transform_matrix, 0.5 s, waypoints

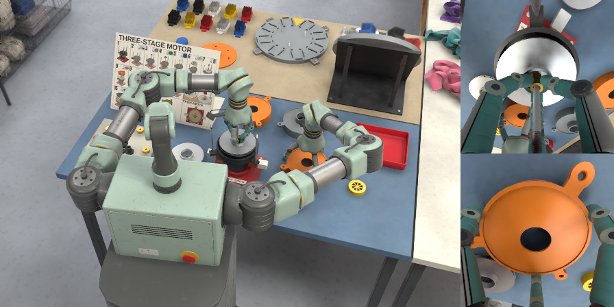R 511 -366 829, 0 0 -100, -14 -99 0, 140, tips 0 -81 146, 67 37 147, -67 37 147. L 477 -118 963, 0 0 -100, 63 78 0, 12, tips 0 13 146, 12 -7 146, -12 -8 146. Base. Camera -742 -261 2211, 67 9 -74, 13 -99 0
right matrix: 0.990 -0.141 0.001 0.511 -0.141 -0.990 0.002 -0.366 0.000 -0.002 -1.000 0.829; gripper: 0.140; thumb: 0.000 -0.081 0.146; index: 0.067 0.037 0.147; middle: -0.067 0.037 0.147
left matrix: -0.780 0.626 0.001 0.477 0.626 0.780 0.003 -0.118 0.001 0.003 -1.000 0.963; gripper: 0.012; thumb: 0.000 0.013 0.146; index: 0.012 -0.007 0.146; middle: -0.012 -0.008 0.146
base: 0.000 0.000 0.000

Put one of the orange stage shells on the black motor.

right matrix: 0.990 -0.141 0.000 0.512 -0.141 -0.990 0.001 -0.366 0.000 -0.002 -1.000 0.838; gripper: 0.122; thumb: 0.000 -0.037 0.150; index: 0.004 0.003 0.140; middle: -0.005 0.004 0.140
left matrix: -0.785 0.620 0.000 0.477 0.620 0.785 0.003 -0.117 0.002 0.003 -1.000 1.006; gripper: 0.020; thumb: 0.000 0.018 0.146; index: 0.016 -0.010 0.147; middle: -0.016 -0.010 0.146
base: 0.000 0.000 -0.001
